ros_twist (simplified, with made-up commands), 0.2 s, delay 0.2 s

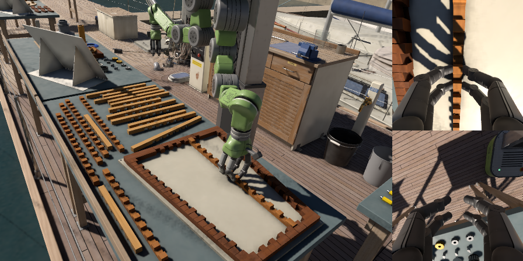R 218 -600 88, 0 0 -100, 0 100 0, 23, tips 18 -19 146, 18 19 146, -18 19 146, -18 -19 146. L 161 563 30, 0 1 -100, 94 33 1, 11, tips 18 13 145, 18 -14 146, -18 -14 146, -18 13 145. Base. Camera 531 1203 633, -28 -80 -52, -95 29 7

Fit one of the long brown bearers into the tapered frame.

right_twist: {linear: {x: 0.000, y: 0.000, z: 0.000}, angular: {x: 0.00, y: 0.00, z: 0.00}}
right_gripper: {position: 0.023}
right_thumb: {thumb_x: 0.000, thumb_y: 0.000, thumb_z: 0.000}
right_index: {index_x: 0.000, index_y: 0.000, index_z: 0.000}
right_middle: {middle_x: 0.000, middle_y: 0.000, middle_z: 0.000}
right_ring: {ring_x: 0.000, ring_y: 0.000, ring_z: 0.000}
left_twist: {linear: {x: 0.002, y: -0.001, z: -0.004}, angular: {x: 0.00, y: 0.00, z: 0.00}}
left_gripper: {position: 0.000}
left_thumb: {thumb_x: 0.000, thumb_y: 0.051, thumb_z: 0.035}
left_index: {index_x: 0.000, index_y: -0.074, index_z: 0.060}
left_middle: {middle_x: 0.000, middle_y: -0.067, middle_z: 0.057}
left_ring: {ring_x: 0.000, ring_y: 0.073, ring_z: 0.064}
cmd_vel: {linear: {x: 0.000, y: 0.000}, angular: {z: 0.00}}
